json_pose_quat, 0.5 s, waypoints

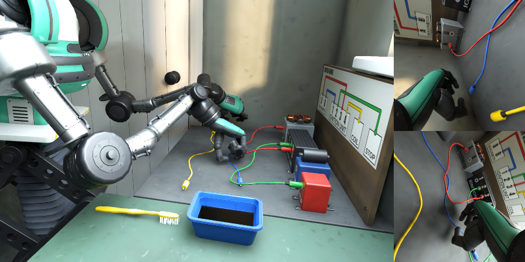R 504 -24 6, 8 -33 -94, 98 22 0, 8, tips 18 30 107, 18 63 108, 6 43 74, -9 40 66, -21 39 60. L 573 273 45, 15 64 -75, -97 23 0, 14, tips 17 -26 107, 17 -67 108, 6 -43 74, -10 -40 66, -22 -39 60. Base. Camera 327 -691 329, 10 94 -32, 99 -10 1
{"right": {"position": [0.504, -0.024, 0.006], "rotation": [0.135, 0.617, 0.768, -0.106], "gripper": 0.008, "thumb": [0.018, 0.030, 0.107], "index": [0.018, 0.063, 0.108], "middle": [0.006, 0.043, 0.074], "ring": [-0.009, 0.040, 0.066], "little": [-0.021, 0.039, 0.060]}, "left": {"position": [0.573, 0.273, 0.045], "rotation": [0.277, -0.580, 0.734, 0.218], "gripper": 0.014, "thumb": [0.017, -0.026, 0.107], "index": [0.017, -0.067, 0.108], "middle": [0.006, -0.043, 0.074], "ring": [-0.010, -0.040, 0.066], "little": [-0.022, -0.039, 0.060]}, "base": [0.000, 0.000, 0.000]}

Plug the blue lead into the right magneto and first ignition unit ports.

{"right": {"position": [0.504, -0.023, -0.004], "rotation": [0.134, 0.617, 0.768, -0.105], "gripper": 0.003, "thumb": [0.018, 0.034, 0.105], "index": [0.018, 0.058, 0.106], "middle": [0.006, 0.043, 0.073], "ring": [-0.010, 0.040, 0.065], "little": [-0.021, 0.039, 0.058]}, "left": {"gripper": 0.015, "middle": [0.007, -0.043, 0.075], "ring": [-0.010, -0.041, 0.066], "little": [-0.021, -0.039, 0.059]}}
